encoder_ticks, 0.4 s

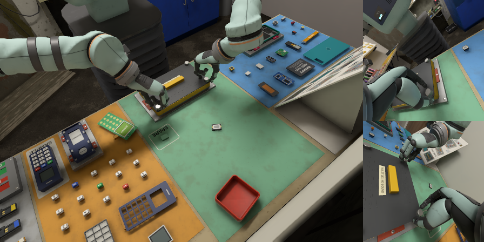R joints 70 54 -79 112 60 -58 65, 476 -88 44, -2 -1 -100, 79 61 -2, 13, tips 13 21 104, 13 57 105, 6 37 62. L joints 78 33 -76 63 152 -108 -77, 477 89 43, -1 -1 -100, 89 46 -1, 13, tips 13 -21 104, 13 -58 105, 5 -36 62. Torso joints 241. Base. Camera 866 -229 500, -53 29 -80, 57 81 -9
2839,2666,1154,3328,2734,1389,2793,13,13,21,104,13,57,105,6,37,62,2932,2421,1186,2768,3772,819,1175,13,13,-21,104,13,-58,105,5,-36,62,241,0,0,2048

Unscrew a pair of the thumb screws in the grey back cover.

2803,2528,1205,3338,2768,841,3510,7,13,27,104,13,53,105,6,37,62,2987,2295,1140,2677,3812,490,961,7,13,-26,104,13,-52,105,5,-37,61,241,0,0,2048
